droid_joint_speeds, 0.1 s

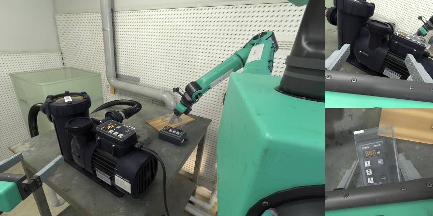R joints 31 121 -63 138 -121 36 62, 348 -522 124, 43 -12 -90, -26 -97 0, 73. L joints 28 19 -13 107 -84 69 -41, 579 65 241, 14 -99 -7, -98 -15 10, 110. Torso joints 720. Base. Camera 197 288 534, 25 -89 -39, -96 -29 5

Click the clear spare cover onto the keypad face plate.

[0.05, -0.20, -0.22, 0.02, -0.40, 0.03, 0.24, 0.42, 0.00, 0.00, 0.00, 0.01, 0.00, 0.00, 0.00, 0.00, 0.000, 0.000, 0.000, 0.00]
